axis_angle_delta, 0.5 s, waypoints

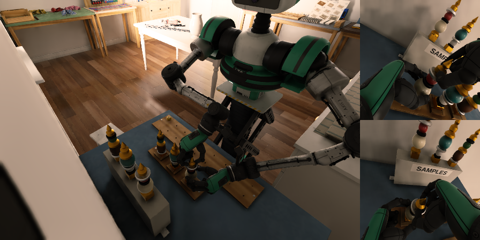R 496 109 131, 15 22 -96, 89 -46 3, 12, tips 17 27 107, 18 65 108, 6 43 67, -10 40 60, -22 40 54. L 496 116 74, 31 -89 -33, -94 -33 1, 39, tips 15 -16 125, 24 -70 126, 7 -70 125, -10 -43 56, -22 -42 51. Base. Camera 797 381 702, -50 -56 -66, -75 66 1

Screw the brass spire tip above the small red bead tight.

right position: -0.1 0.0 0.0; rotation: -0.01 0.01 1.00 41.5; gripper: 2.1; thumb: 0.0 -0.5 -0.1; index: -0.1 0.6 -0.1; middle: 0.0 0.0 0.6; ring: 0.0 0.1 0.3; little: 0.0 0.0 0.3
left position: 0.0 0.0 0.0; rotation: 0.07 -0.98 -0.18 0.1; gripper: 2.4; thumb: 0.2 -3.2 -0.8; index: -0.2 1.5 -0.4; middle: -0.1 1.6 -0.6; ring: 0.0 0.0 0.0; little: 0.0 0.0 0.0
base: 0.0 0.0 0.0
